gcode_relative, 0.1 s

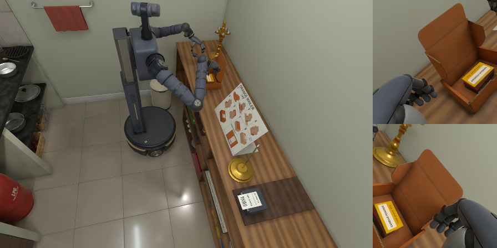R 499 -145 208, 17 6 -98, 90 39 18, 41, tips 15 18 125, 21 74 125, 4 74 125, -13 74 122, -28 79 110. L 496 165 178, 1 -22 -98, -89 44 -10, 69, tips 15 -5 124, 21 -89 126, 4 -90 125, -13 -90 122, -27 -91 108. Base. Camera -121 -1247 1186, 23 55 -80, 95 -30 7

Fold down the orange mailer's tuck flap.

T1 G91 G1 X9.7 Y11.0 Z1.8 A0.4 B-1.1 C-3.4 S32.0
T1 M100 (index) 0.0 -1.7 0.0
T1 M100 (ring) 0.0 -1.7 0.0
T1 M100 (little) -0.2 0.9 0.0
T2 G91 G1 X9.2 Y-6.1 Z-6.0 A-2.3 B1.5 C2.5 S69.7
